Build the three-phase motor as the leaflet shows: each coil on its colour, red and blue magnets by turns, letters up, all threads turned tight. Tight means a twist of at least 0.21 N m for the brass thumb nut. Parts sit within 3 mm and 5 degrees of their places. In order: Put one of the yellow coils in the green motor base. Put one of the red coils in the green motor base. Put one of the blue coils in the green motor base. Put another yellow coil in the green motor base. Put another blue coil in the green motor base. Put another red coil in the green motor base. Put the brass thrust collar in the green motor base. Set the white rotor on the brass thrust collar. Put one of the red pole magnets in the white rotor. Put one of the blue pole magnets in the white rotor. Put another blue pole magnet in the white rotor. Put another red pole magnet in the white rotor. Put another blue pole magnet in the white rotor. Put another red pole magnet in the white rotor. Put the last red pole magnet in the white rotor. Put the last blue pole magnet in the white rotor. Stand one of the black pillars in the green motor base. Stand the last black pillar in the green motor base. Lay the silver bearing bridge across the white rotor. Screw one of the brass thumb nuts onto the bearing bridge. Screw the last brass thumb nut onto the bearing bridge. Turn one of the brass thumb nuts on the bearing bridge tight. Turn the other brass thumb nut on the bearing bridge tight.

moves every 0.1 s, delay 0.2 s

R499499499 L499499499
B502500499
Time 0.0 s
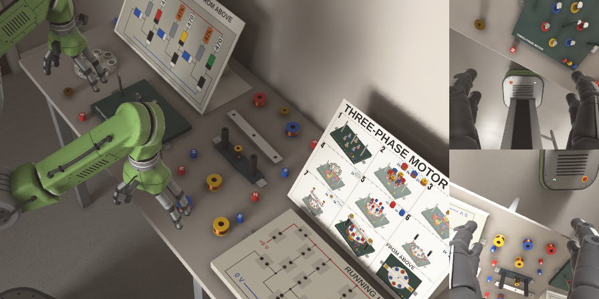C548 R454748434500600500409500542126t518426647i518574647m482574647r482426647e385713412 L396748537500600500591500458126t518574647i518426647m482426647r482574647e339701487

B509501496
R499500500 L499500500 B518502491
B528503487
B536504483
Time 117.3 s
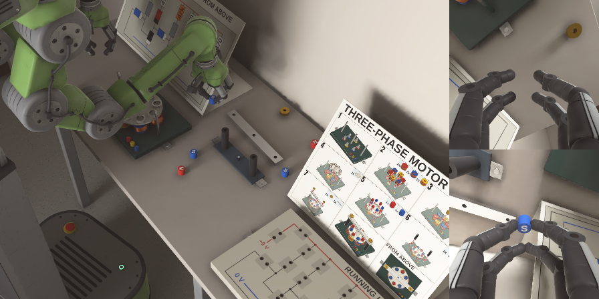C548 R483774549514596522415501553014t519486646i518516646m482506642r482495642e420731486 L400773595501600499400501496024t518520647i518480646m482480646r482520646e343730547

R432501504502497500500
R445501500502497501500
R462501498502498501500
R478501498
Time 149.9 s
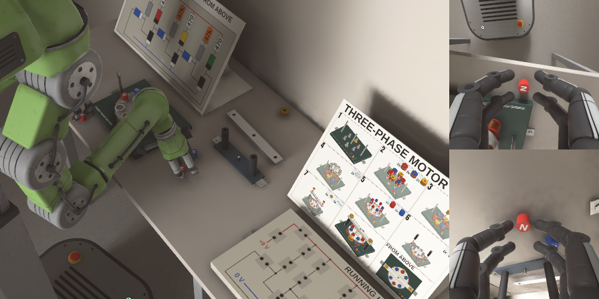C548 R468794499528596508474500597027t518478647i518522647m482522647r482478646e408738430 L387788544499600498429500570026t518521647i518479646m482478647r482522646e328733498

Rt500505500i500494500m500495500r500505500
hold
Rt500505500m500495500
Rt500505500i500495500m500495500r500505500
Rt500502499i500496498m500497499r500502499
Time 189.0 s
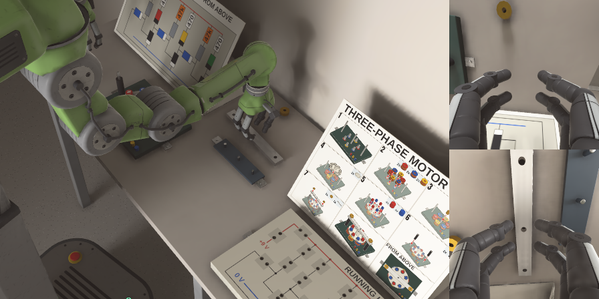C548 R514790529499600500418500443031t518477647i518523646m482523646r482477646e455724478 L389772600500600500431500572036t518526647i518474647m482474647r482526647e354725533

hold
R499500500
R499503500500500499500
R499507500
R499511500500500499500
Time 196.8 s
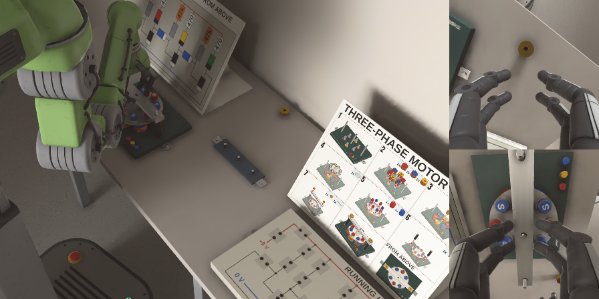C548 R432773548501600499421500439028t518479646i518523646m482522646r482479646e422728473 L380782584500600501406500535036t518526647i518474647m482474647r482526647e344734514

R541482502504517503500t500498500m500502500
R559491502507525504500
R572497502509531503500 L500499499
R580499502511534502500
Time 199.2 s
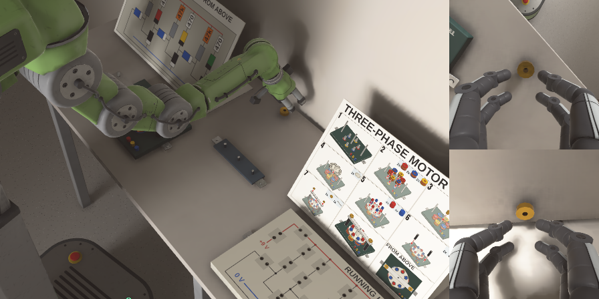C548 R540787554539588528442500581031t518477646i518524646m482524647r482477646e459728484 L377789578500600500401500517036t518526647i518474647m482474647r482526647e342736509

L499513500500500500500
L499512499
L499508500
L499504499
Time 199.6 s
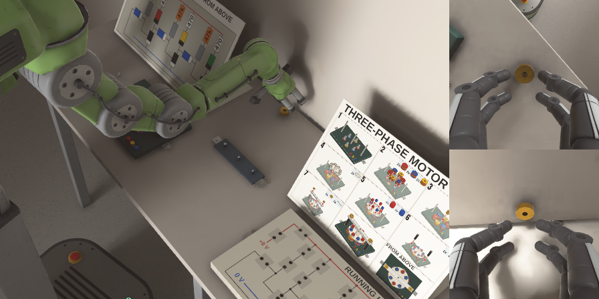C548 R540787554539588528442500581031t518477646i518524646m482524647r482477646e458728484 L376794578499600500401499517036t518526647i518474647m482474647r482526647e342737509

hold
hold
hold
hold
Lt500494500i500506500m500506500r500495500
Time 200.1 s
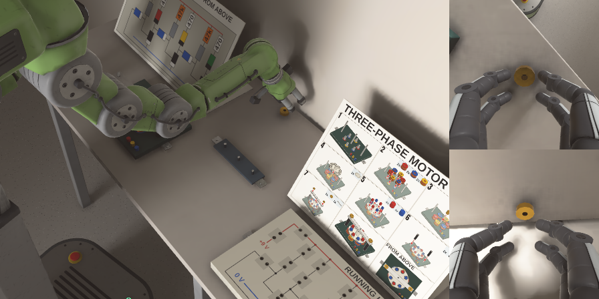C548 R540787554539588528442500581031t518477646i518524646m482524647r482477646e458728484 L376796578500600500401500517036t518526647i518474647m482474647r482526647e342738509

hold
Lt500494500i500506500r500495500
Lt500496500i500505500m500505500r500495500
Lt500495498i500507497m500506498r500495498
Lt500488495i500517493m500516494r500485494
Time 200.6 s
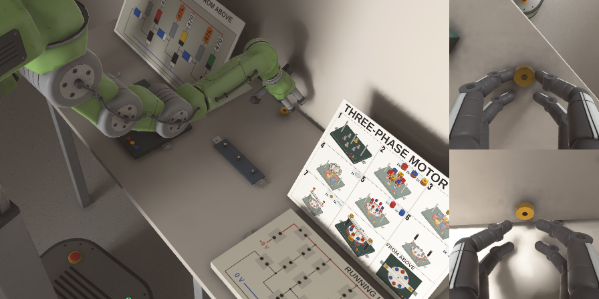C548 R540787554539588528442500581031t518477646i518524646m482524647r482477646e458728484 L376796578500600500401500517025t518520647i518479647m482479647r482521647e342738509

L500498500t500482492i500525488m500522489r500478490
L500494500t500484494i500522491m500516493r500484494
L502484501500498499500m500508497r500492497
L506471504500493499500t500486495i500519493m500504499r500496499
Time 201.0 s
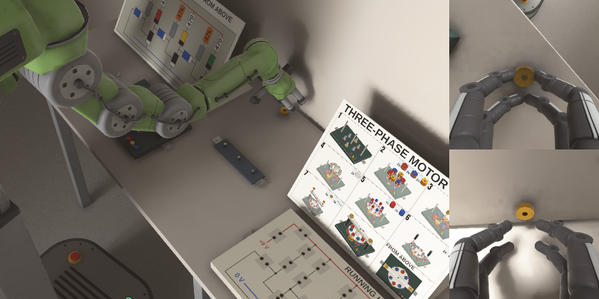C548 R540787554539588528442500581031t518477646i518524646m482524647r482477646e458728484 L376796578500600500401500517021t518518646i518481646m482495641r482506641e342737509

L515459508500485500500t500488496i500517494m500502500r500498500
L527453513500476500500t500489496i500515495m500501500r500500501
L537452513500469500500t500491497i500513496m500499501r500502501
L543455508499466500500t500492497i500511496m500497501r500503501
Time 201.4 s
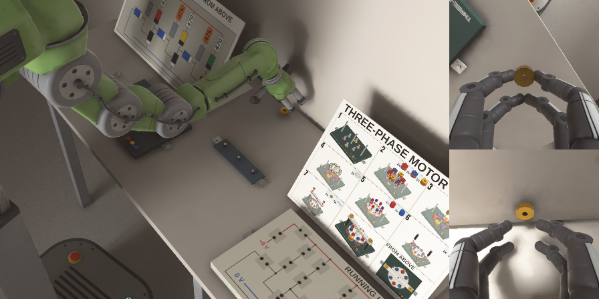C548 R540787554539588528442500581031t518477646i518524646m482524647r482477646e458728484 L381783580500600501400500502021t518518646i518481646m482494642r482507642e344735512

Re501500501 L544464497499465500500t500493498i500509497m500496501r500504501e522479521
R499499499 L542477486500464499500t500494499i500508498m500495502r500505502e517482511
Re501499501 L536488478500466499500e512488501
L529495474500469499500t500494498i500509498m500498501r500502501e508495497
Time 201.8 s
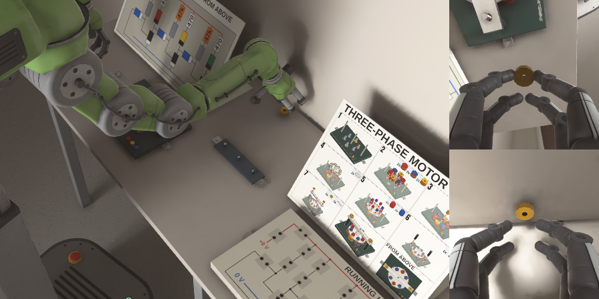C548 R540787555539588528442500581031t518477646i518524646m482524647r482477646e458728484 L399766582499600500411500454022t518519647i518480646m482491643r482510643e353728523

L520499477500476499500t500495498i500508498m500498501r500502501e504498496
Re501498501 L512500485500485499500t500496498i500506498m500497500r500503500e502498497
L505500493499493499500t500497499i500505499m500496501r500504501
hold
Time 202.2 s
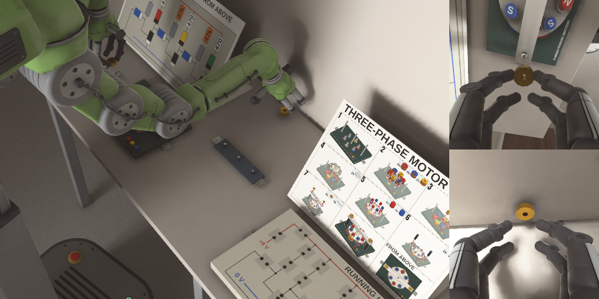C548 R540787554539588528442500581031t518477646i518524646m482524647r482477646e458728484 L410764573500600501436500423023t518519647i518480647m482488645r482514645e356725522

Lt500494498i500509497m500502499r500498499
Lt500491497i500513496m500506498r500493498
hold
Lt500491497i500513496m500505499
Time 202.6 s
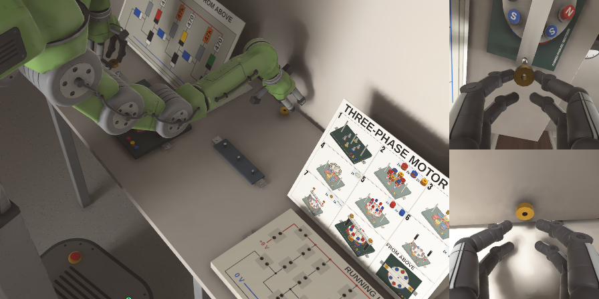C548 R540787554539588528442500581031t518477646i518524646m482524647r482477646e458728484 L411764572500600500439500420023t518519647i518480647m482485645r482516645e356724522

R499500500t500497501i500502501m500502500r500497501e501506502 Lt500492498i500511497m500501500r500499500
R499503500 L501500498t500494498i500509497m500498501r500503501
R498508501i500502500r500498500 L503502496501500501500t500495499i500507498m500495502r500505502
R499510501 L504503496t500496499i500506498m500495502r500506502
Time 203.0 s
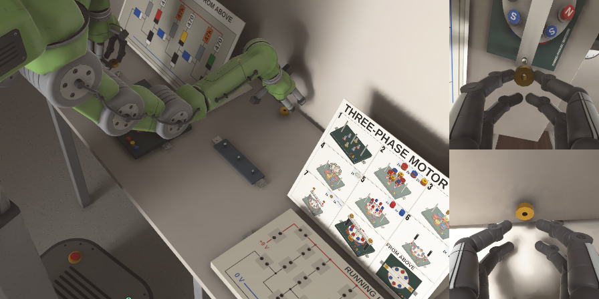C548 R540788554539588528442500582033t518475646i518524647m482524647r482475647e458728484 L411765572500600500439500421022t518519647i518480647m482491643r482510644e356725522

R498513500 L504505495i500505498m500495501e501499499
R499510499 L503504496t500497499i500504499m500496501r500504501e501499500
R499507499500500500500 L501503498i500504499e501500500
L500503499
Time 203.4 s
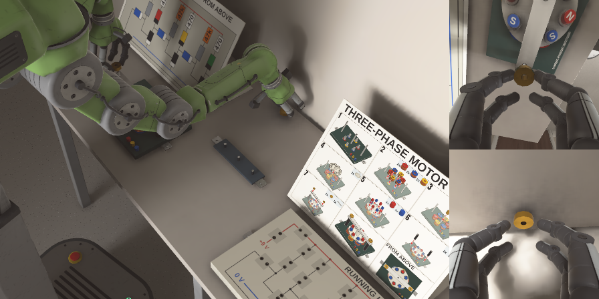C548 R539792555539588528442500581036t518474647i518526646m482525647r482474646e459729485 L413766570499600501439500421023t518519647i518480647m482486645r482516646e357726522

L499503500t500496499i500506499m500501500r500499500
L499504500t500496498i500507498r500498499
L499504499t500495498
L499504499t500496499i500506498
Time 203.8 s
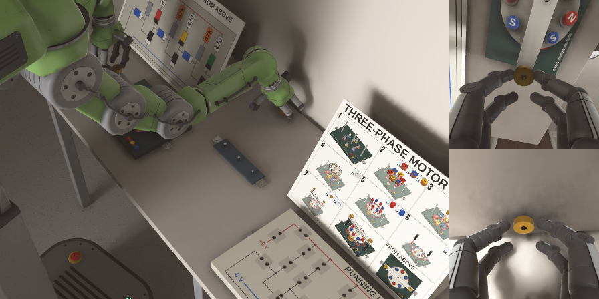C548 R539794555539588528442500582036t518474647i518526646m482525647r482474646e459729485 L413768570499600501439500421023t518519647i518480647m482484646r482517646e357726521

L499504499t500495498i500508497m500502499
L499504500t500494498i500510497m500504499r500497499
L499503500i500509497m500503499
Lt500493498i500510497m500503499r500497499
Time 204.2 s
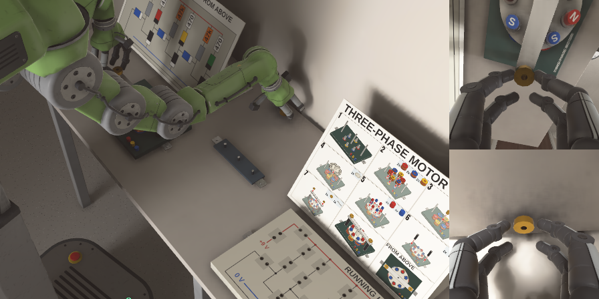C548 R539794555539588528442500582036t518474647i518526646m482525647r482474646e459729485 L413770570499600501439500421023t518519647i518480647m482486645r482516645e356727521

Li500509497
Lm500501500
Lt500494498i500508497m500499500r500501500
Li500507498m500498501r500502501
Lt500495499
Lt500495498
hold
Li500507498m500499500
hold
Lt500493498i500510497m500502499r500498499
Lt500492498i500511497m500504499r500496499
Rt501506499i500495500m500494499r500504500 Li500512496m500505498r500495498
Lm500503499r500497499
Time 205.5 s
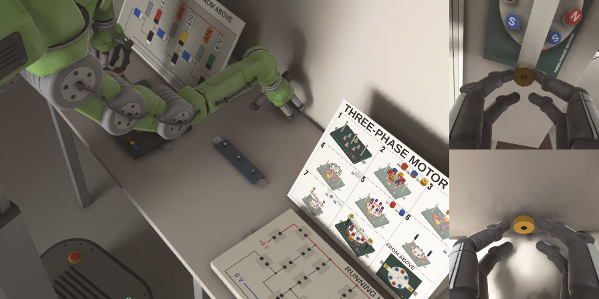C548 R539794555539588528442500582036t518474647i518526646m482525647r482474646e459729485 L413770570499600501439500421022t518519647i518480647m482487645r482514645e356728521

Rt500506500m500494500r500504500 Lt500493498i500510497m500499500r500501500
Rt500504500i500495500m500496500r500504500 Lt500495498i500508498m500496501r500504501
Rt500499500i500500501r500504500 Lt500496499i500506499m500495502r500505502
Rt500504499i500494499m500495499r500505499 Li500505499m500495502r500505502
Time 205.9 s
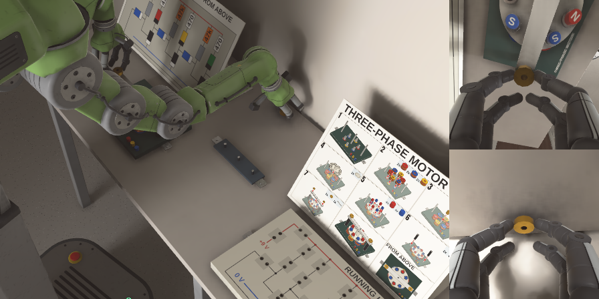C548 R539794555539588528442500582028t519479646i518522646m482521646r482477646e459729485 L413770570499600501439500421022t518519647i518480647m482491644r482510644e356728521

Rt500512496i500483494m500485494r500515495 Li500507498m500498501r500502501
Rt500520492i500473487m500475488r500523489
R499497500t500520491i500472486m500478488r500522489 Li500506498
R499493500t500519493i500474489m500488495r500512495
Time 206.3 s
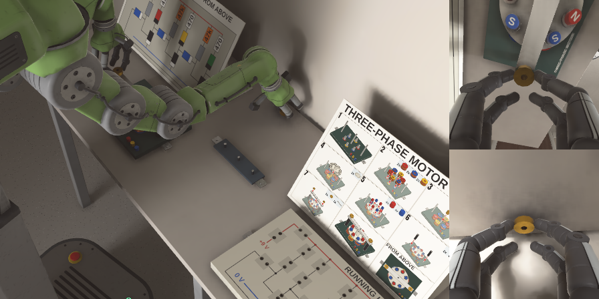C548 R539794555539588528442500582025t519480647i518521647m482516646r482482646e459729485 L413770570499600501439500421023t518519647i518480647m482486646r482515645e356728521

R496482500499499500500t500512496i500483495m500497500r500503500 Lm500499500r500501500
R491468500499496500500t500507498i500491498m500504503r500496503
R480457501500491500500t500506498m500504502r500496502
R466451501500485500500i500491497r500496501 Li500506498m500501499r500499499
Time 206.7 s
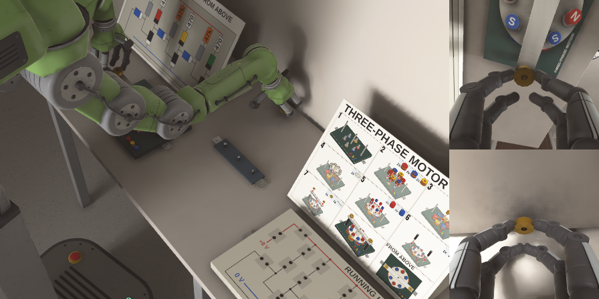C548 R539791555539588528442500581022t519482646i518519646m482505642r482493642e458730484 L413770570499600501439500421023t518519647i518480647m482486646r482516646e356728521

R450451500500477500500t500506498m500503501r500497501 Lt500494498i500508498m500502499r500498499
R437455499500470500500t500505499i500492498r500497501 Li500509498m500503499r500497499
R429467495499466501500m500502501 Lt500493497i500510497m500504499r500496499
R425481492499464501500t500506498i500491497r500499500 Lt500492497i500511496
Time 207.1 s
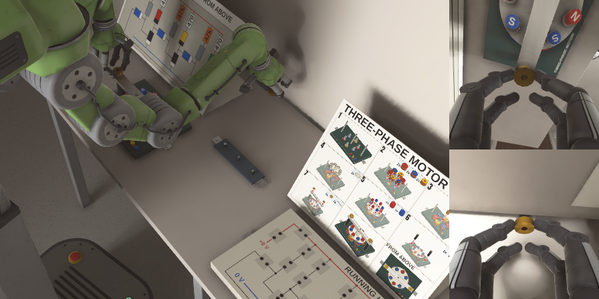C548 R529774555535588534430500571023t519481647i518520647m482508643r482489644e452733480 L413770570499600501439500421023t518519647i518480647m482486645r482516645e356728521

R424492488500463501500t500506498i500492498m500502501r500499500 Lt500493498i500511497
R425498483500463501500t500505498i500494498m500503501r500498500 Li500510497
R426500479499463501500t500504499r500497501
R427500475499463502500 Lt500494498i500508497m500499500r500502500
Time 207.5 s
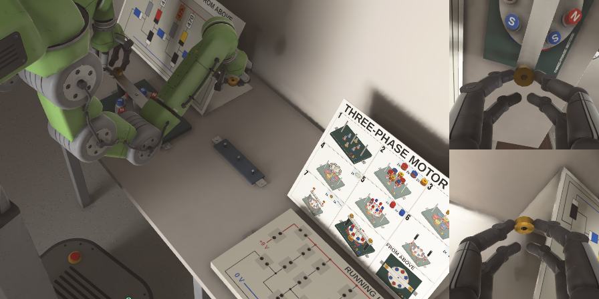C548 R496762553513588546403501524023t519481647i518520647m482510644r482487645e440738471 L413771570499600501439500421022t518519647i518480647m482489644r482512644e357728521

R430500472499464502500t500505499i500492498m500499500r500501500 Lt500495498i500507498m500497501r500503501
R435500469500465501500t500506498 Li500506498
R444500471500469501500 Li500507498
R456500475500475501500t500505498i500493498m500501500r500499500 Lt500493498i500510497m500502499r500498499
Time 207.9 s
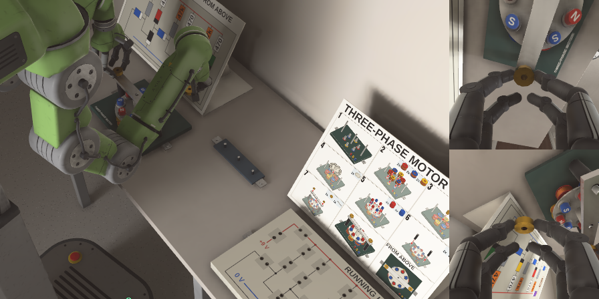C548 R465762543488588546404501474024t519481647i518520647m482513645r482485645e429741460 L413770570499600501439500421022t518519647i518480647m482489644r482513644e357728521

R470500483499483501500t500503498i500494498m500502500 Lt500492497i500512496m500504498r500496498
R483500490499490501500t500503499i500495499m500503501r500497501 Li500513496m500505498r500495498
R492500495t500504499i500494498m500501500r500499500 Lm500503499r500497499
Rt500507498i500490497m500496499r500504499
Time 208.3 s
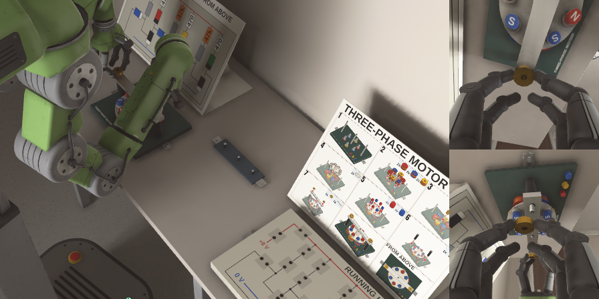C548 R447762533474588539418501442024t519481647i518521647m482512645r482485645e423741452 L413770570499600501439500421022t518518647i518480647m482489644r482513644e357728521

R499499499500499501500t500510497i500486495m500492497r500508497
Rt500509497
Ri500488496m500497499r500503499
Rt500506498i500491497m500502501r500498501 Lt500492498i500511497m500499501r500501501
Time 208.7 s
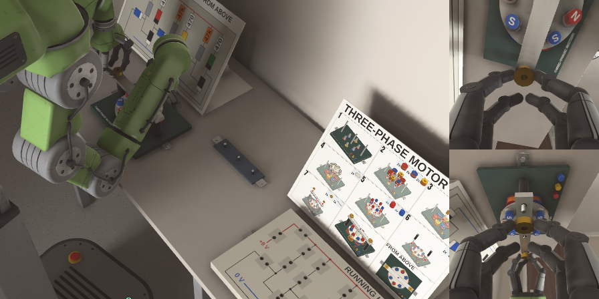C548 R445762531471588538421500439023t519481647i518520647m482512645r482486645e422740451 L413771570499600501439500421022t518519646i518481647m482492643r482510643e357728521

Rt500505498i500493498m500505502r500495502
Rt500504499i500494498m500505502r500494502
R499501499i500495499m500505502r500495502 Lt500494498i500509497m500498500r500502500
Rt500504499 Lt500495498i500508498m500496501r500503501
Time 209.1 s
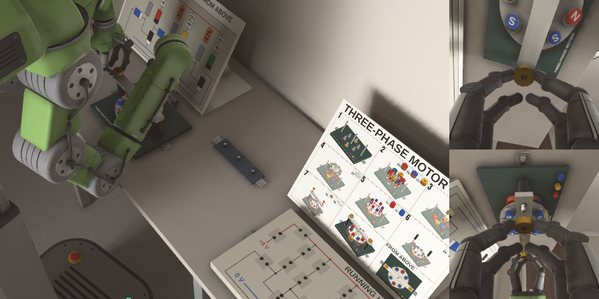C548 R445762531470588538421500439023t519481647i518520647m482508644r482490644e422740452 L413771570499600501439500421022t518519647i518480647m482491643r482510643e357728521

Lt500496499i500506499m500495502r500505502
R499499500
Rt500503499i500495498m500501500r500499500 Lt500495498i500508497m500499500r500501500
Ri500496499m500502500r500498500 Li500507498
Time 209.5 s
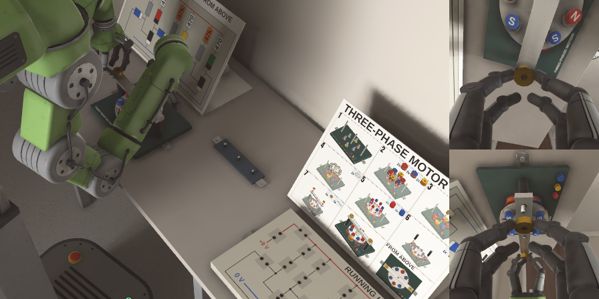C548 R445763531470588538421500439024t519481647i518521647m482513646r482485646e422740451 L413770570499600501439500421022t518519647i518480647m482488644r482513644e357728521

R501501498501500500500 Lt500496499i500506498r500501500
R502504497i500495499m500499500r500501500 Lt500494498i500509497m500502499r500499499
R501504497501500500500t500505498i500492497m500497499r500503499 Lt500491497i500513496m500506498r500494498
R500503499t500507498i500490497m500495499r500505499
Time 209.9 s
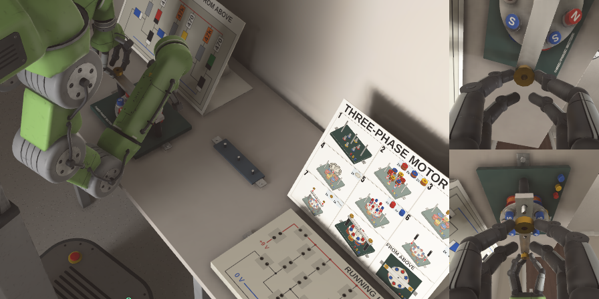C548 R445763531471588538421500439024t519481647i518521647m482515646r482483646e422740451 L413771570499600501439500421023t518519647i518480647m482487645r482515645e357728521

R499503499t500506498 Lt500490497i500514495
R499503500i500492497m500498499r500502499 Lt500491498i500513496m500501500
R499504500t500505499i500493498m500501500r500499500 Lt500493498i500511497m500498501r500501501
R499504500t500504499i501494499m500503501r500497501 Lt500494498i500509497m500496501r500504501
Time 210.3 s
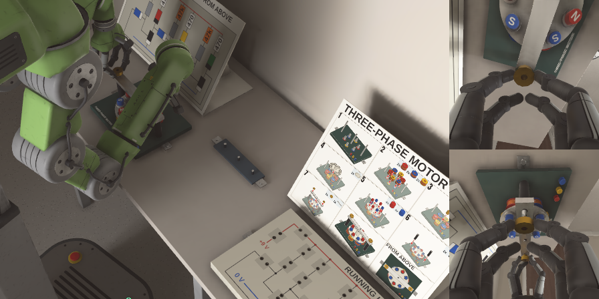C548 R446765531470587539421500439023t519481647i518520647m482511645r482487645e421741450 L413771570499600501439500421022t518518647i518481647m482492643r482509643e357728521

R499505499t500503499i501495499 Lt500495498i501507498m500495502r500506502
R499504499i501496499m500503501r500497501 Lt500496499i501506499m500495502r500506502
R500503499 Lt500497499i501505499m500495502r500505502
R500502500t500503499i501496499m500502501r500498501 Lm500497501r500502501
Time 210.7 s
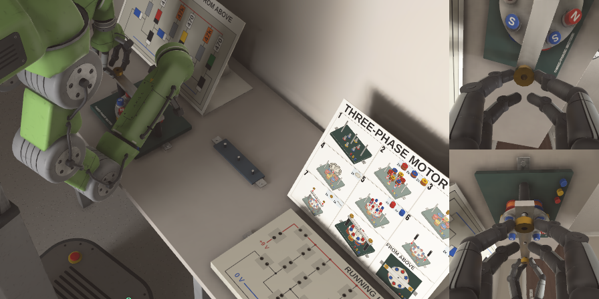C548 R446767531470587539421500439024t519481647i518521647m482513646r482485646e421742450 L413770570499600501439500421022t518519647i518480647m482488645r482513645e357728521

R499502500 Lr500501500
Ri501494498m500500499r500500499 Lt500496499i501506498
Ri501494498m500499499r500501499 Li501507498m500501500r500499500
Lt500495498m500502499r500498499
Ri501495499 Li501508498
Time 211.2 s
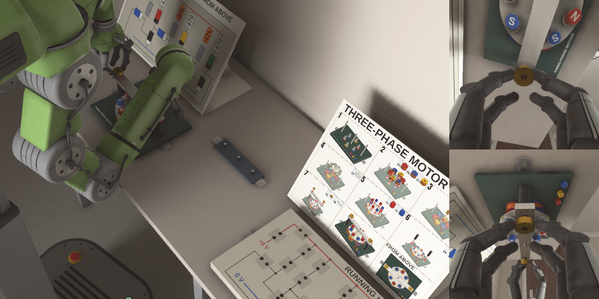C548 R446768531470587539421500439024t519481647i518521647m482514645r482484645e421742449 L413770570499600501439500421023t518519647i518480647m482486645r482515645e357728521

Rt500501500i500498500
Rt500499500i500501500m500501500r500499500 Lt500494498i501509497m500502499r500498499
Ri500501500m500502500r500498500 Lt500492498i501512496m500504499r500496499
Rt500498500i500502500m500503500r500497500 Li501513495m500505498r500495498
Rt500497500i500503500m500504500r500496500 Li501513496r500496499
Rt500495500i500505500m500507501r500495501 Li501511497m500501500r500499500
Ri500503500m500507501r500495501 Lt500494498i501509497m500498501r500503501
Rt500498500i500500499m500506501 Lt500495498i501507498m500496502r500505502
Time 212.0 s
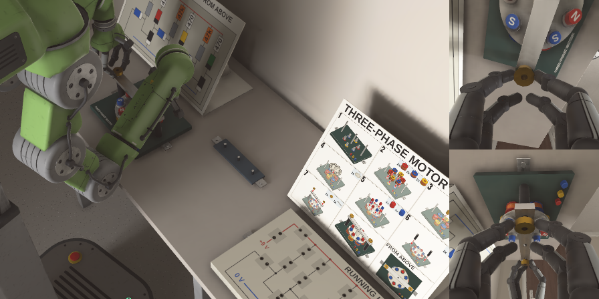C548 R446768531470587539421500439028t519479647i518523647m482516645r482482645e421742449 L413770570499600501439500421022t518519647i518481647m482490644r482511643e357728521

Lt500496499i501506499m500495502r500505502
Lt500497499i501505499m500495502r500505502
R499499499r500499500 Li501505499m500497501r500503501
R498498498 Li501505498
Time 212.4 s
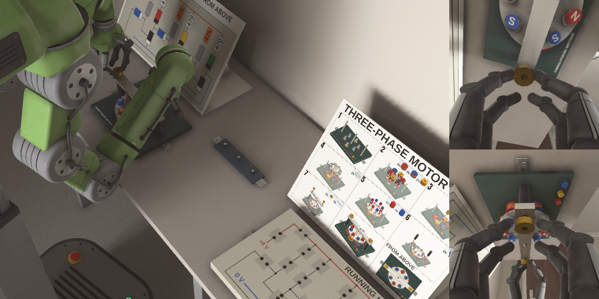C548 R446768531470587539421500439034t519475647i518525646m482523646r482477646e421742449 L413770570499600501439500421023t518519647i518480647m482488645r482514645e357728521

R498494499 Li501505499
R499490499 Lt500496498i501506498m500501499r500499499
R499488500500499500500 Lt500495498i501508498m500502499r500498499
R500489500499497500500 Lt500494498i501509497m500503499r500497499
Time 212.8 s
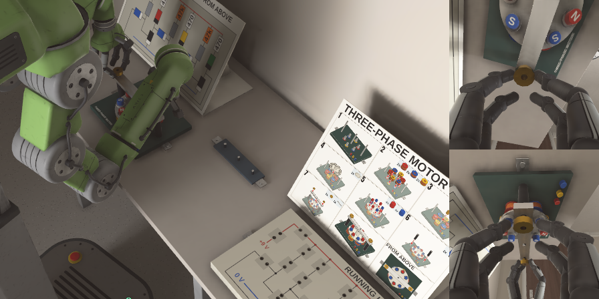C548 R445767530471587539421500439034t519475647i518525646m482524646r482476646e421742449 L413770570499600501439500421023t518519647i518480647m482485646r482517646e357728521

R500491501498490499500 Lt500492498i501513496m500506498r500494498
R500494501498484498500 Lt500490497i501516495m500508497r500492497
R499497500497477496500 Li501515495
R499499498496471495500 Lt500492498i501512496m500501500r500499500
